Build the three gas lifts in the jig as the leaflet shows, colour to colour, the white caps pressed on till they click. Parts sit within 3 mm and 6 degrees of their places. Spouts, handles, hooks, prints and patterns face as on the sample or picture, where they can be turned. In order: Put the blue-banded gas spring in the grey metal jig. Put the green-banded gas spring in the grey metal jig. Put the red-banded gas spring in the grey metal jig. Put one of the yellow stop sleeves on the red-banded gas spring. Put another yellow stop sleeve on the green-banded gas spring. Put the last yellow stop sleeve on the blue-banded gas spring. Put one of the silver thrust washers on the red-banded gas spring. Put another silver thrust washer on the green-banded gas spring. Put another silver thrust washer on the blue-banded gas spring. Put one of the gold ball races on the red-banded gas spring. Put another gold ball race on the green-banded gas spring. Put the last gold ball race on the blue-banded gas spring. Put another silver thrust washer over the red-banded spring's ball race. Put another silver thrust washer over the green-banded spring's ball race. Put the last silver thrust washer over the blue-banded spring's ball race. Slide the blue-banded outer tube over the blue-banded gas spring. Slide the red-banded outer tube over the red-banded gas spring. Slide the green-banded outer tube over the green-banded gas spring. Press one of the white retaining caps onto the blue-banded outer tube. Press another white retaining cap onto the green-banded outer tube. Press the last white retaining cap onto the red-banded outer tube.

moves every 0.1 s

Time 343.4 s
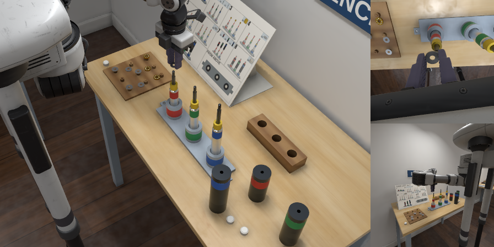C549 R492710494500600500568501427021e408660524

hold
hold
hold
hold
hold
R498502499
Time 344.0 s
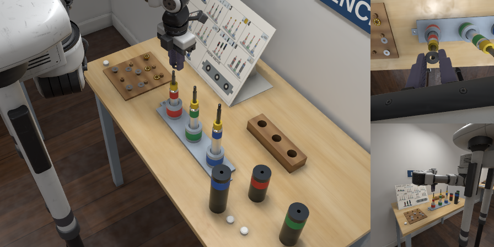C549 R493710493500600500568500427021e409660524

R497503498
R496504497
R497504497
R497504497
R498504498
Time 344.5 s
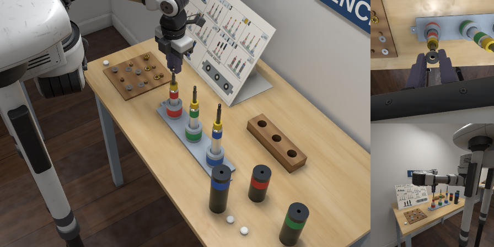C549 R491712492500600500568500427021e407661524

R499505499
R500506500
R500506500
R500506500
R500506500
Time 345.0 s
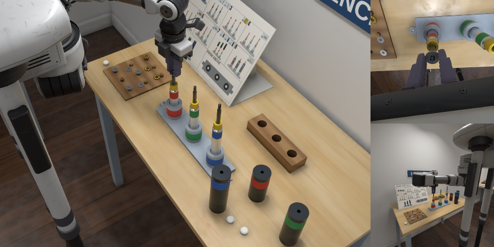C549 R491715492500600500568500427021e407663524

R500506500
R500506500
R500506500
R500506500
R500505500
